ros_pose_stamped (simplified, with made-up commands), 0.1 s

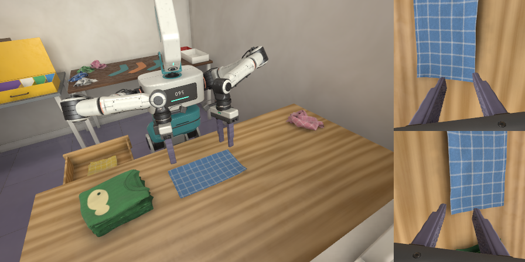R 419 -162 885, 23 -1 -97, 95 -23 22, 51. L 446 92 884, 17 0 -98, -97 -16 -17, 51. Base. Camera 1015 -308 1450, -74 33 -59, 45 89 -6
right_pose: {position: {x: 0.4188, y: -0.1625, z: 0.8851}, orientation: {x: 0.780, y: 0.615, z: 0.087, w: 0.074}}
right_gripper: {position: 0.0513}
left_pose: {position: {x: 0.4461, y: 0.0917, z: 0.8844}, orientation: {x: -0.758, y: 0.646, z: -0.067, w: 0.056}}
left_gripper: {position: 0.0513}
base: {forward: 0.0000, left: 0.0000, turn_left: 0.000}

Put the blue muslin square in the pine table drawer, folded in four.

right_pose: {position: {x: 0.4184, y: -0.1546, z: 0.8922}, orientation: {x: 0.814, y: 0.568, z: 0.096, w: 0.072}}
right_gripper: {position: 0.0553}
left_pose: {position: {x: 0.4566, y: 0.0834, z: 0.8921}, orientation: {x: -0.795, y: 0.601, z: -0.063, w: 0.047}}
left_gripper: {position: 0.0553}
